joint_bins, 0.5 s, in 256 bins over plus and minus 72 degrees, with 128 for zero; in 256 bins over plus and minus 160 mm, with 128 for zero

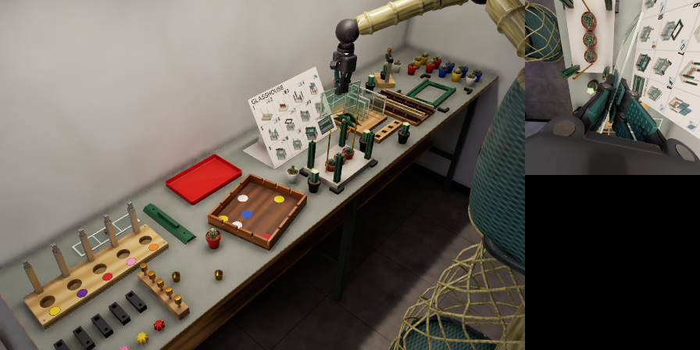R joints 115 34 56 94 -69 -71 -25, 801 -159 297, -1 0 -100, 97 -26 -1, 2. Torso joints 808. Base. Camera -72 1218 1134, 54 -57 -62, -73 -69 0

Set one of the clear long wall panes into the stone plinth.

125 118 132 130 127 130 117 0 127 128 128 128
